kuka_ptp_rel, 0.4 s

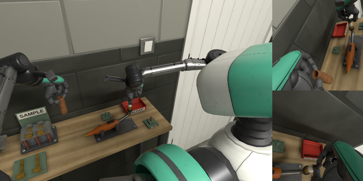R joints 113 6 -95 88 70 -99 107, 515 65 150, -1 1 -100, 89 -46 -1, 1, tips 17 35 107, 19 58 108, 6 43 74, -10 40 66, -21 39 59. L joints -47 108 73 87 119 -74 -31, 527 351 242, 0 0 -100, -70 72 0, 8, tips 17 -31 108, 18 -63 109, 6 -45 63, -10 -43 56, -22 -42 51. Torso joints 225. Base. Camera -53 342 639, 73 -39 -56, -47 -88 1

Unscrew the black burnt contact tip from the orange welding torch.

R: PTP_REL {A1 1.66, A2 -15.84, A3 -6.87, A4 -27.29, A5 17.45, A6 -13.20, A7 27.55}
R: GRIP(0.0)
R: SET_thumb({thumb_x 0.2, thumb_y 3.3, thumb_z -2.8})
R: SET_index({index_x 0.4, index_y -3.1, index_z -2.1})
R: SET_middle({middle_x 0.1, middle_y -0.2, middle_z -1.6})
R: SET_ring({ring_x 0.0, ring_y -0.1, ring_z -2.2})
R: SET_little({little_x -0.4, little_y 0.3, little_z -1.0})
L: PTP_REL {A1 -0.17, A2 -0.12, A3 -0.10, A4 0.16, A5 -0.04, A6 0.20, A7 -0.04}
L: GRIP(0.0)
SET_torso({t1 1.5})
